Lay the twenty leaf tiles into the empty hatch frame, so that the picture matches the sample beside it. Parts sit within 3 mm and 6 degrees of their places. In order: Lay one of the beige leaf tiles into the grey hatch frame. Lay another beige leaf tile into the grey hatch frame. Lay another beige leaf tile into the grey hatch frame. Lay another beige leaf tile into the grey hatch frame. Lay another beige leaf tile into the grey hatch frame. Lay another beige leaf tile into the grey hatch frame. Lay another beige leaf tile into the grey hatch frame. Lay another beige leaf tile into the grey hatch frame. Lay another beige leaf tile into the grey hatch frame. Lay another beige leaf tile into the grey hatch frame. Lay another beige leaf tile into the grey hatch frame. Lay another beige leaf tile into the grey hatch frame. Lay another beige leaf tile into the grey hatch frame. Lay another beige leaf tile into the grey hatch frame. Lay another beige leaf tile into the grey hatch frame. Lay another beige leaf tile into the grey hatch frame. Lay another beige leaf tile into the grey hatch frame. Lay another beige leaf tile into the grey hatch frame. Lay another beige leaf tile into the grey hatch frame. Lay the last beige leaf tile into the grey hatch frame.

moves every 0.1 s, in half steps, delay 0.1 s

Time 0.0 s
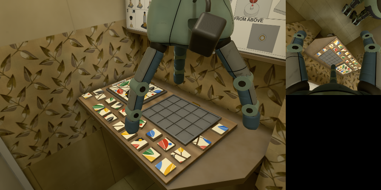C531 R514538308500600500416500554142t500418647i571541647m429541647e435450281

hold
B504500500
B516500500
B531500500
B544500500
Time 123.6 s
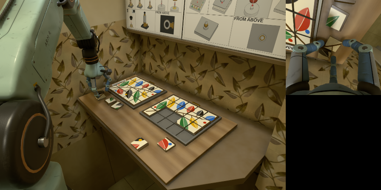C531 R438610453500600500413500451057t500464647i531518646m468518647e448499382

R500508500
hold
hold
hold
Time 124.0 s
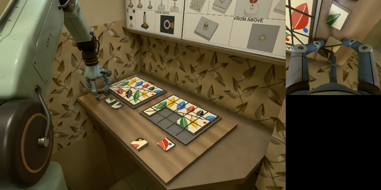C531 R438612453500600500413500450057t500464647i531518646m468518647e447500382

R502508500
R502516498
R500520498
R500518500
R500512500
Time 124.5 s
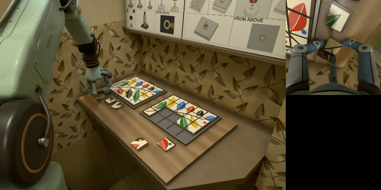C531 R438615453500600500413500450057t500464647i531518646m468518647e447501383

R500508500
hold
hold
Rt500511500i490495500m510494500
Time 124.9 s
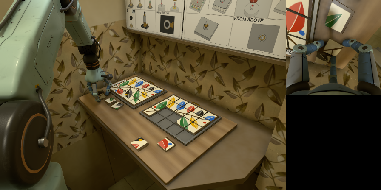C531 R438616453499600500413499450057t500464647i532518646m468518646e447502383

R500506500500500500500t500505499i494497499m506497499
Rt500510497i487493496m513492496
Rt500511496i484491494m519489493
R502500500i485492494
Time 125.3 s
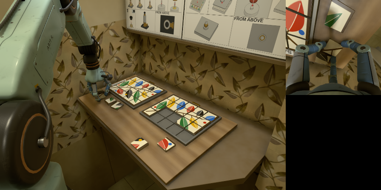C531 R438616453499600500413499450047t500471646i527515646m471517646e447502383

R502490500t500509497m517491494
R506478498500504500500
R513472491502508500500
R533474480502518500500
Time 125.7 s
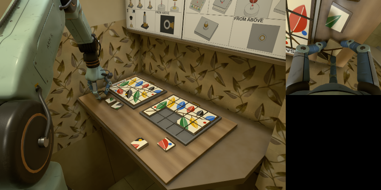C531 R439613452499600500412499452045t500471646i527514646m472516646e448501383

R558476468502532500500
R579476456502542502500
R591478449504548502500
R596480445504550502500
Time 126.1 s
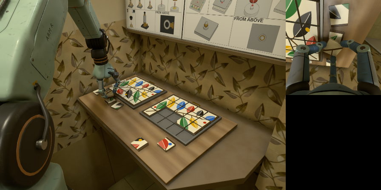C531 R453608445499600503403499476045t500471646i527514646m472516646e454492377

R598482445504552502500
R598486445504552504500
R596492445502552504500
R598496445502552504500
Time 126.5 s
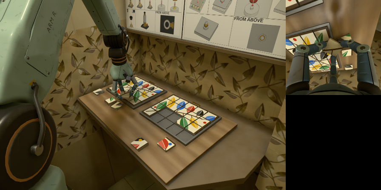C531 R477605431498600507402497521045t500471646i527514646m472516646e468481366

R596498447504552504500
R596500445504552504500
R598506443502552506500i485494495
R593510449502548506500
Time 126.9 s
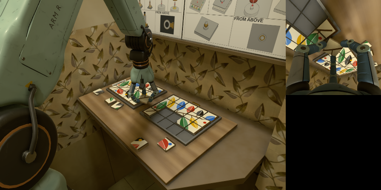C531 R496605421498599511416492553045t500471646i527514646m472516646e475478361

R585514454502544506500
R566516463502536504500
R540516477502522502500
R519516489500512500500
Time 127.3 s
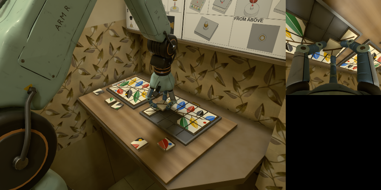C531 R513608412497599514436488576045t500471646i527514646m472516646e485479356

R506514496
R502510500
R500504500
R500502500
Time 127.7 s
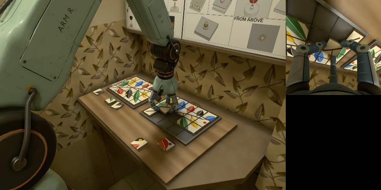C531 R514611411498599514438488578045t500471646i527514646m472516646e487480357

hold
hold
hold
R498504498502498496500
R498510498504498494500i484495495
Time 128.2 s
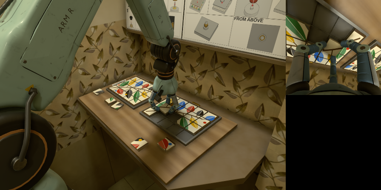C531 R514611411498599514438488578045t500471646i527514646m472516646e487480357

R498512500502498496500
R500510500
R500508500500500498500
R500506500
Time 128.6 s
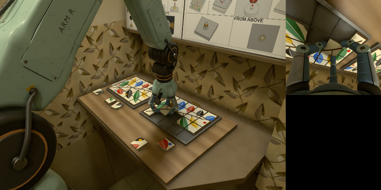C531 R514613411501599515437489577045t500471646i527515646m472516646e487481358

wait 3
Rt500505499i492497498m508496498
Rt500501500i499500500m501500500
Rt500498500i502501500m498501500
Rt500496500i503502500m497502500
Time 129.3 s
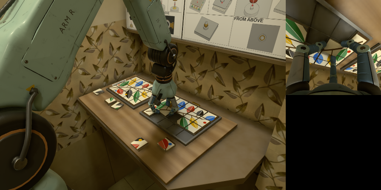C531 R514614411501599515437489577048t500470646i528515646m470516646e487481358

hold
Rt500497500m499501500
Rt500497500i501501500
Ri501501500
R500496500t500498500
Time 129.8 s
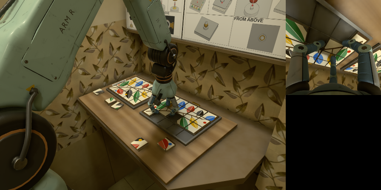C531 R514614411501599515437489577055t500465646i530517646m468518646e487481358

R500488500
R494482502
R485476511
R464476525498500500500
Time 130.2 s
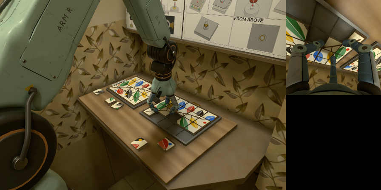C531 R513611411501599515437489577056t500464646i531518646m468518646e486480357

R439482542496500500500
R416484560496500500500
R403486569496500502500
R397488574494500502500
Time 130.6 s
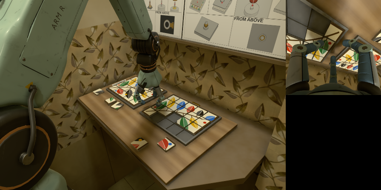C531 R498606421501599512437491577056t500464646i531518646m468518646e478479360

R397492574494500500500
R397494572496498500500
R395498572496498502500
R395500574494500502500
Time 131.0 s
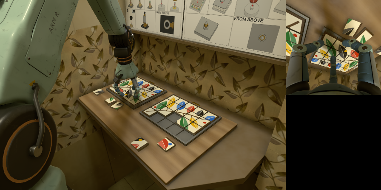C531 R475605437501600508436494577056t500464646i531518646m468518646e467483368

R397504574494500502500
R397508574496500502500
R397512572496500502500
R403514567496500502500
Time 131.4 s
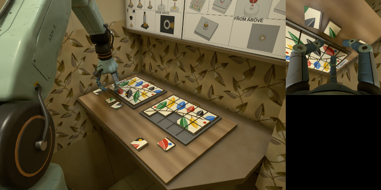C531 R449606455500600502437498577056t500464646i531518646m468518646e453497380

R412516562
R429518549498500500500
R456518531
R479516516
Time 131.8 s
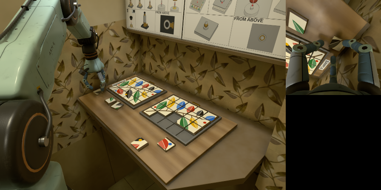C531 R434609465500600500437500577056t500464646i531518646m468518646e445509386

R494512506
R500510502500500502500
R500506500
hold
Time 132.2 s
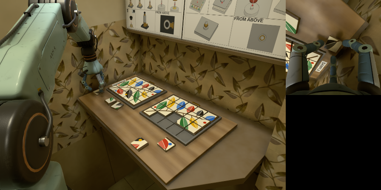C531 R433612466499600500437499577056t500464646i531518646m468518646e444514388

hold
hold
R500508500500496500500
R500516500500494500500
R500520500
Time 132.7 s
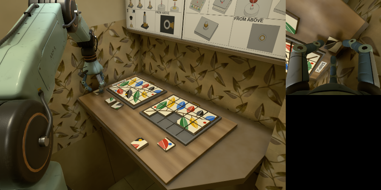C531 R433613466499600500436499577056t500464646i531518646m468518646e444514388

R500518500500498500500
R500512500
R500508502
hold
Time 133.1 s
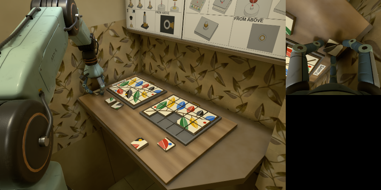C531 R433616466499600500434499575056t500464646i531518646m469518646e444516389

Rt500500501i500501501
Rm500501501
hold
Rt500505500i495498500m504498500
Rt500503500i497499500m503499500
Rt500508498i490495498m509495498
Rt500514496i484491495m515492495
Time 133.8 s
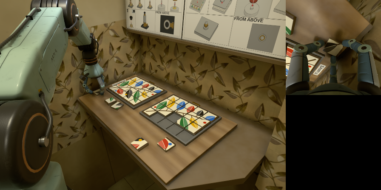C531 R433616466499600500434499575053t500465647i530517647m471517646e444517389

R500504500t500514495i482490493m516491493
R502496500t500512496i481490493m516491494
R504486498
R510474493500506498500m516492494
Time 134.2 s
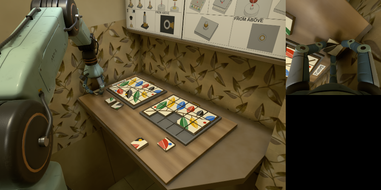C531 R432616466499600500434499575046t500471645i528515646m473514646e444516389

R521472484502512498500
R546474465502524498500i482491494m517493494
R570478447502536498500
R588478436504546498500
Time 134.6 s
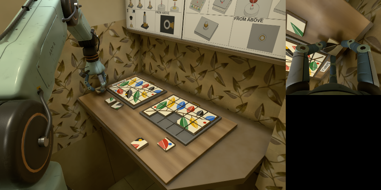C531 R438611462500600501442499582045t500471645i528515646m473514646e447507386

R597480427504552496500
R599482425504552496500
R597484427504552498500
R597486427504552498500
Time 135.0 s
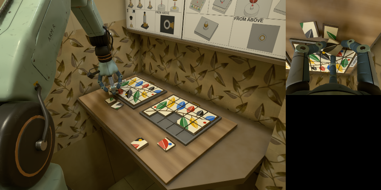C531 R462606445504600505481496598045t500471645i528515646m473515646e460488374

R599490427504552498500
R599494427504550498500
R599496427506550498500
R599498427506552500500t500510497i481492493
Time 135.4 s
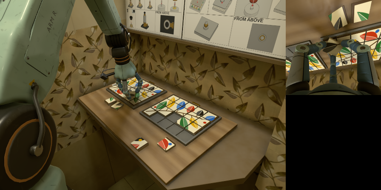C531 R481604431506600506515493599045t500471645i528515646m473515646e467481367

R597502427506552500500
R599506427508552497500
R595508429508550499500
R589510431508548499500
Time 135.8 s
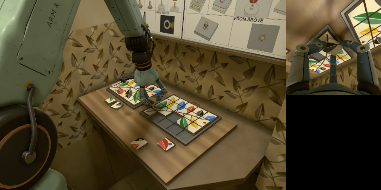C531 R503605415510599509553487584045t500471646i528516646m473515646e476476358

R580512440506542500500
R555514460504528500500
R530516478502516500500
R511514489m518494494
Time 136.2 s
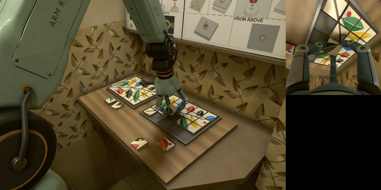C531 R520607403512599511576484563045t500471646i528516646m473515646e484476353

R502510498500502498500
R500506500
R500504500
hold
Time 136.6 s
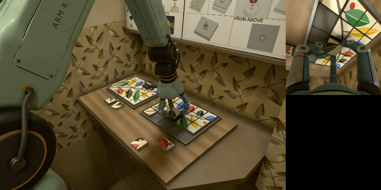C531 R521610401513599511578483561045t500471646i528516646m473515646e486477354

hold
hold
R500506500502498500500
R500510500
R500512500502498500500
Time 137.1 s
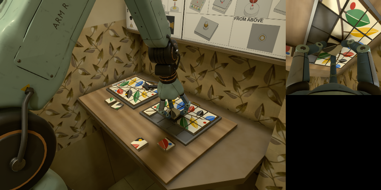C531 R522611401513599511577483561045t500471646i528516646m473515646e486477354

R500512500
R500508500
R500504500
Ri480492492
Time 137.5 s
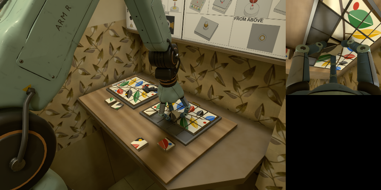C531 R522613401513598512577483562045t500471646i528516646m473515646e487479355

hold
hold
Rt500505499i490496497m510497497
Rt500499500i500499500m501500500
Rt500498500i502501500m498501500
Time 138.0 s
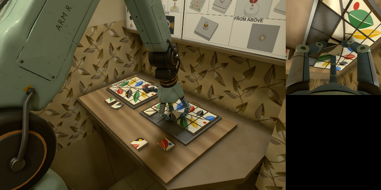C531 R522613401513598512577482562046t500471646i528516647m473515646e487479355

Rt500496500i503502500m497502500
hold
Rt500497500
Rt500498500m499501500
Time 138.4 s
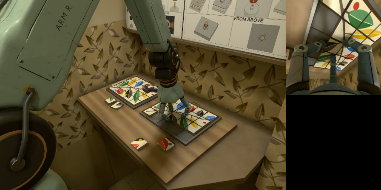C531 R522613401513598512577482562053t500467646i531518647m470517646e487479355

Rt500498500
R500496500t500498501
R500488500
R494482504500504502500
R485476509500510504500
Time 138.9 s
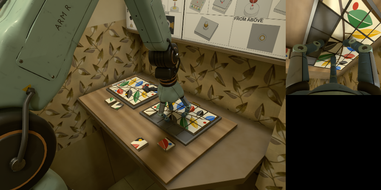C531 R522612401513598512577482562056t500464647i532518647m469518646e487478354

R465476521502524504500
R438480536503540508500
R417484550501554510500
R406486557501564512500
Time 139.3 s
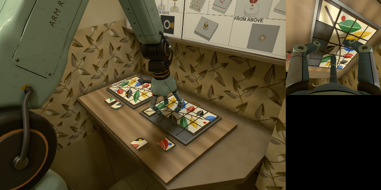C531 R511607407511599511590486541056t500464647i532518647m469518646e479475356

R400490559501568512500
R398492559501570512500
R398496559501570512500
R398502561501570510500
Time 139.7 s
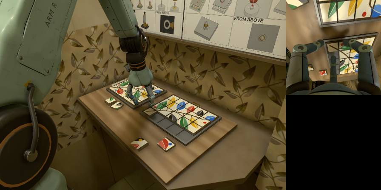C531 R489604420507600506599494491056t500464647i532518647m469518646e469477362

R398506561499570510500
R400510561499570510500
R404514557499568508500
R411516550498560506500
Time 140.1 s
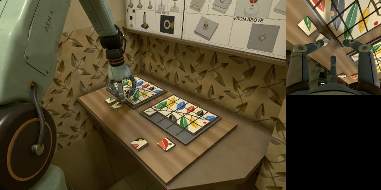C531 R469606432503600502585499447056t500464647i532518647m469518646e462482369

R431518541498548506500
R458522527498532504500
R479520514500516502500
R492514503
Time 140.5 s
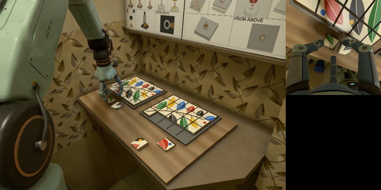C531 R453610441500600500560500420056t500464647i532518647m469518646e456490376

R500508500
R502506500
hold
hold
